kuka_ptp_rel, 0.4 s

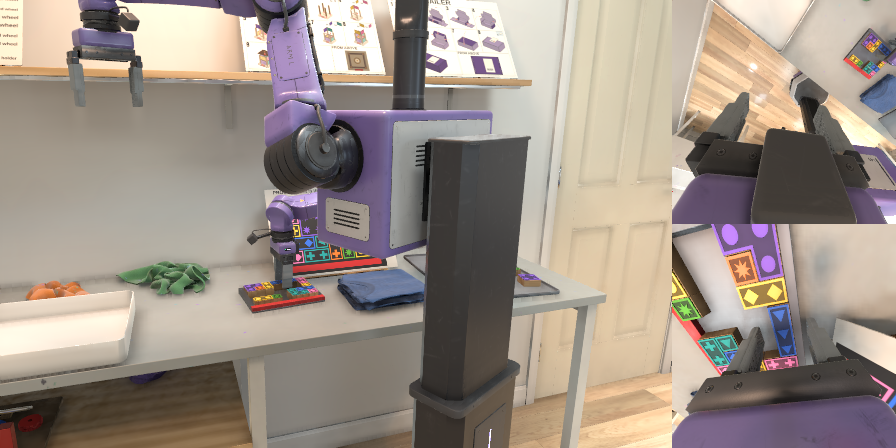R joints 61 19 98 69 36 95 -48, 548 -73 31, 0 0 -100, 94 -33 0, 60. L joints 159 -16 -48 83 63 -114 -6, 442 408 539, 0 0 -100, 0 -100 0, 94. Torso joints 830. Base. Camera -539 753 526, 70 -67 -23, -69 -72 0

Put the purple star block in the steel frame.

R: PTP_REL {A1 1.49, A2 3.73, A3 0.62, A4 6.34, A5 -0.33, A6 3.57, A7 0.63}
L: PTP_REL {A1 0.05, A2 -0.10, A3 0.00, A4 0.15, A5 -0.01, A6 0.07, A7 -0.06}
